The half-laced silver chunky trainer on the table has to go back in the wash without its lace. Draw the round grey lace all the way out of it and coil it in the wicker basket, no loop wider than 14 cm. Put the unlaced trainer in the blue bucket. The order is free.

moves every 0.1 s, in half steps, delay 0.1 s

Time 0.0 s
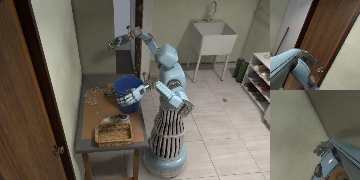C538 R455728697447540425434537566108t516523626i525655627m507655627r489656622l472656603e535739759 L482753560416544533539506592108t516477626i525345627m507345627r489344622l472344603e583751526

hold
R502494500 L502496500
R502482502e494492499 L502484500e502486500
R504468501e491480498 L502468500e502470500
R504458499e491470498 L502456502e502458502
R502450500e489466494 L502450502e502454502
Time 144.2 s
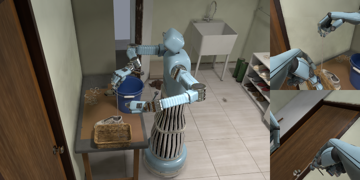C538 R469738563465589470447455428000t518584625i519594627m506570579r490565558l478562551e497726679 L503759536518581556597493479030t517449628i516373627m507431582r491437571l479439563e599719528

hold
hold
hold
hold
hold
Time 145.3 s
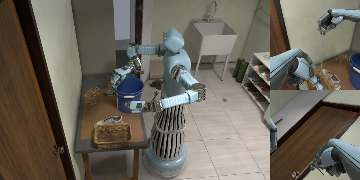C538 R469733563464587468448452430000t518584625i519594627m506570579r490565558l478562551e497724680 L503759536518581556597493479030t517449628i516373627m507431582r491437571l479439563e599719528

R497416505487498507500e505462507
R497406507487500507500e507464505
R497404507487500507500e507470503
R497404505485500509500e508468500
R497404507485500509500
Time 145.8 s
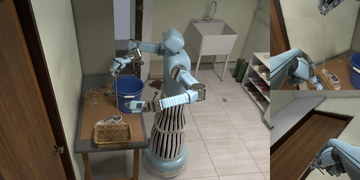C538 R468707564459581458452441435000t518584625i519594627m506570579r490565558l478562551e499714681 L503759536518581556597493479030t517449628i516373627m507431582r491437571l479439563e599719528

R497404507487500509500
R497404507487500509500
R497404505485500509500
R497404505485500509500e515466493
R497404507485500509500e517464493
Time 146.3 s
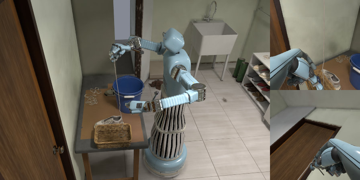C538 R467680564453571448457430443000t518584625i519594627m506570579r490565558l478562551e503704679 L503759536518581556597493479030t517449628i516373627m507431582r491437571l479439563e599719528

R497402507485500509500e518466488
R497406505485500509500e519468484
R499414504487500509500
R499424504489500506500
R499440504491500506500
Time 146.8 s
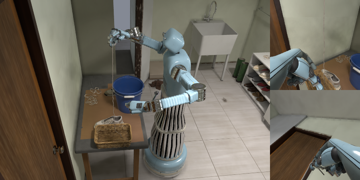C538 R465654565448561440462421452000t518584625i519594627m506570579r490565558l478562551e508695675 L503759536518581556597493479030t517449628i516373627m507431582r491437571l479439563e599719528

R499458504493500505500
R498476502495500503500
hold
hold
hold
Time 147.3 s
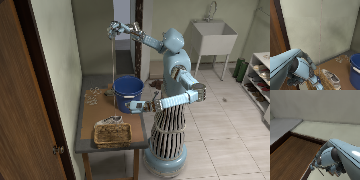C538 R465646565447557437465418456000t518584625i519594627m506570579r490565558l478562551e510694674 L503759536518581556597493479030t517449628i516373627m507431582r491437571l479439563e599719528

hold
hold
hold
hold
hold
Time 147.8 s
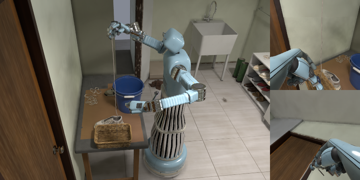C538 R465646565447557437465418456000t518584625i519594627m506570579r490565558l478562551e510694674 L503759536518581556597493479030t517449628i516373627m507431582r491437571l479439563e599719528

hold
hold
hold
hold
hold
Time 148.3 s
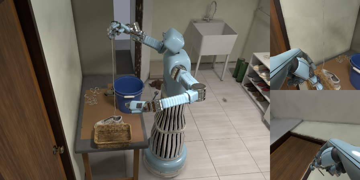C538 R465646565447557437465418456000t518584625i519594627m506570579r490565558l478562551e510694674 L503759536518581556597493479030t517449628i516373627m507431582r491437571l479439563e599719528

hold
hold
hold
hold
hold
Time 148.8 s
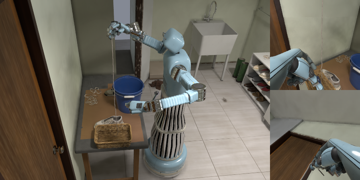C538 R465646565447557437465418456000t518584625i519594627m506570579r490565558l478562551e510694674 L503759536518581556597493479030t517449628i516373627m507431582r491437571l479439563e599719528

hold
hold
hold
hold
hold
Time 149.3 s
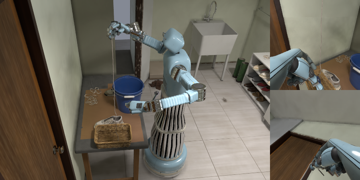C538 R465646565447557437465418456000t518584625i519594627m506570579r490565558l478562551e510694674 L503759536518581556597493479030t517449628i516373627m507431582r491437571l479439563e599719528

hold
hold
hold
hold
hold
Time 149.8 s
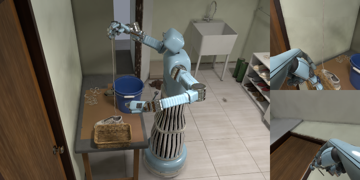C538 R465646565447557437465418456000t518584625i519594627m506570579r490565558l478562551e510694674 L503759536518581556597493479030t517449628i516373627m507431582r491437571l479439563e599719528

hold
hold
hold
hold
hold
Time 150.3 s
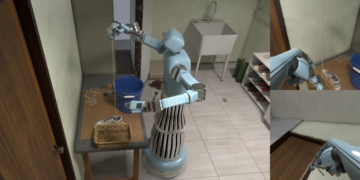C538 R465646565447557437465418456000t518584625i519594627m506570579r490565558l478562551e510694674 L503759536518581556597493479030t517449628i516373627m507431582r491437571l479439563e599719528

hold
hold
hold
hold
hold
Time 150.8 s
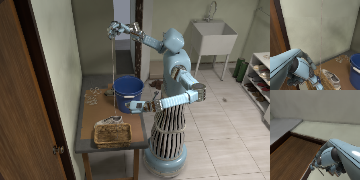C538 R465646565447557437465418456000t518584625i519594627m506570579r490565558l478562551e510694674 L503759536518581556597493479030t517449628i516373627m507431582r491437571l479439563e599719528

hold
hold
hold
hold
hold
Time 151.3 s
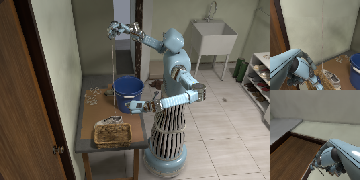C538 R465646565447557437465418456000t518584625i519594627m506570579r490565558l478562551e510694674 L503759536518581556597493479030t517449628i516373627m507431582r491437571l479439563e599719528

hold
hold
R500500502
R500502500
R502508498502500498500
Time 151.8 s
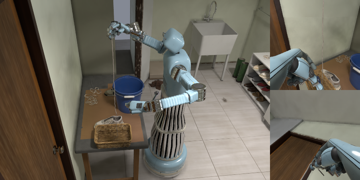C538 R465646565447557437465418456000t518584625i519594627m506570579r490565558l478562551e510694674 L503759536518581556597493479030t517449628i516373627m507431582r491437571l479439563e599719528

R505516493
R508524490504500499500
R510528490506500499500
R514530489505500497500
R518532490505500497500
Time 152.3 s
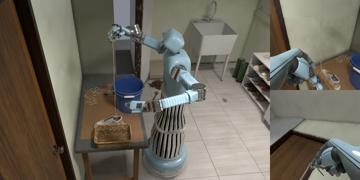C538 R467653563448560439463420453000t518584625i519594627m506570579r490565558l478562551e509696673 L503759536518581556597493479030t517449628i516373627m507431582r491437571l479439563e599719528

R523532491505500497500
R525534491505500497500
R527534493505500497500e497502505
R532534496505500497500
R533532504505500497500
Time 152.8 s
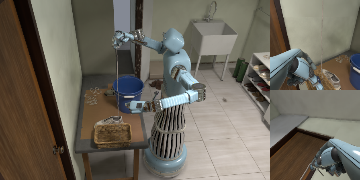C538 R475663560449564443461424449000t518584625i519594627m506570579r490565558l478562551e507698674 L503759536518581556597493479030t517449628i516373627m507431582r491437571l479439563e599719528

R533532510505500497500
R530534517505500497500
R527534523505500497500
R522532528505498497500
R515534534507498496500
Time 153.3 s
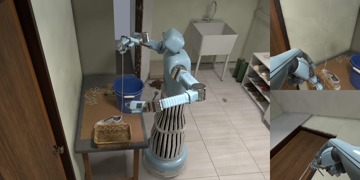C538 R482672564451568445459426446000t518584625i519594627m506570579r490565558l478562551e504701679 L503759536518581556597493479030t517449628i516373627m507431582r491437571l479439563e599719528

R507534537507500496500
R500534539505500497500e492506540
R491534536505500497500e492510540
R483534536507500496500
R476534531507500495500
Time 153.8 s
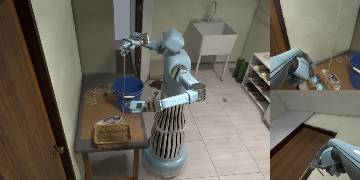C538 R482682575453572449457431442000t518584625i519594627m506570579r490565558l478562551e501704690 L503759536518581556597493479030t517449628i516373627m507431582r491437571l479439563e599719528

R469534527505500495500
R463536518505500497500
R457536510505500497500
R457534500505500497500
R460534492505500497500 L500500500
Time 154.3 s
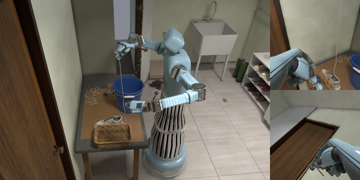C538 R472692580455576453455435438000t518584625i519594627m506570579r490565558l478562551e499711695 L503759536518581556597493479030t517449628i516373627m507431582r491437571l479439563e599719528

R464536483505500497500
R468536474506500499500
R473536467506500499500e499506474
R480536463505500497500
R492534459505502497500
